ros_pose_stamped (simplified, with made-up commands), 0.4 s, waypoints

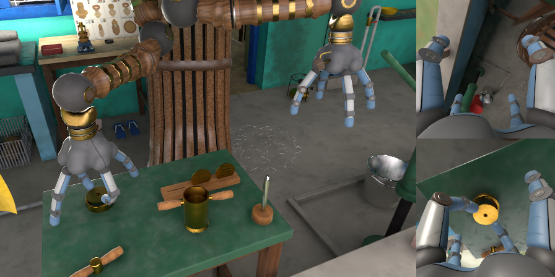R 632 -225 39, 0 0 -100, 68 73 0, 49, tips 0 -34 165, 116 0 177, 0 35 165, -116 0 177. L 447 419 184, 13 6 -99, 1 -100 -6, 195, tips 0 110 179, 110 0 179, 0 -110 179, -110 0 179. Base. Camera 1266 27 609, -84 4 -54, 4 100 1
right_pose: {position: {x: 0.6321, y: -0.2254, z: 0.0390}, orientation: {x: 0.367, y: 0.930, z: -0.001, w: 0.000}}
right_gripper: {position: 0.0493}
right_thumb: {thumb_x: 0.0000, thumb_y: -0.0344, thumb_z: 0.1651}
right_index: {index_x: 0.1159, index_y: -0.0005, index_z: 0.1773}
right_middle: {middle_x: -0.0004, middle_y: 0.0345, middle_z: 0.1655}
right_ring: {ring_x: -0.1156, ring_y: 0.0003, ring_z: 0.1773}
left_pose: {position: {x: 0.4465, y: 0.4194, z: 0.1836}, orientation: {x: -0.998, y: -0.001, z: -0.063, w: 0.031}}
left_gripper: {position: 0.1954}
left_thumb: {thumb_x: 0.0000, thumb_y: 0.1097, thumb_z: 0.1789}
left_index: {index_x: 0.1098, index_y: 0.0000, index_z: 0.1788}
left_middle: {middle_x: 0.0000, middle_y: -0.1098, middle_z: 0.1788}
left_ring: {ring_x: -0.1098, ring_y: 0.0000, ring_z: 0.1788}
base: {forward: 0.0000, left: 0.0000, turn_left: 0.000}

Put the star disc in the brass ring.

right_pose: {position: {x: 0.6240, y: -0.2252, z: 0.0234}, orientation: {x: 0.367, y: 0.930, z: -0.001, w: 0.001}}
right_gripper: {position: 0.0342}
right_thumb: {thumb_x: 0.0000, thumb_y: -0.0249, thumb_z: 0.1595}
right_index: {index_x: 0.1158, index_y: -0.0005, index_z: 0.1773}
right_middle: {middle_x: 0.0005, middle_y: 0.0201, middle_z: 0.1580}
right_ring: {ring_x: -0.1155, ring_y: 0.0003, ring_z: 0.1774}
left_pose: {position: {x: 0.4461, y: 0.4191, z: 0.1839}, orientation: {x: -0.998, y: -0.001, z: -0.063, w: 0.030}}
